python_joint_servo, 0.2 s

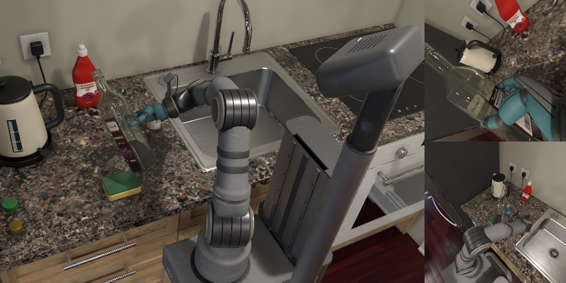R joints 114 20 10 108 64 81 0, 164 -381 190, 93 38 3, 29 -67 -68, 55, tips 9 7 104, 19 74 105, 5 76 105. Torso joints 564. Camera 478 542 1056, -39 -62 -68, -89 45 10
arm.servo_j([1.986, 0.341, 0.166, 1.890, 1.123, 1.409, 0.005])
arm.gripper.move(0.055)
arm.move_thumb(0.009, 0.007, 0.104)
arm.move_index(0.019, 0.074, 0.105)
arm.move_middle(0.005, 0.076, 0.105)
torso.move(0.564)

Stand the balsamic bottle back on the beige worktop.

arm.servo_j([1.946, 0.363, 0.236, 1.932, 1.272, 1.363, -0.213])
arm.gripper.move(0.040)
arm.move_thumb(0.017, 0.045, 0.094)
arm.move_index(0.017, 0.044, 0.100)
arm.move_middle(0.004, 0.058, 0.103)
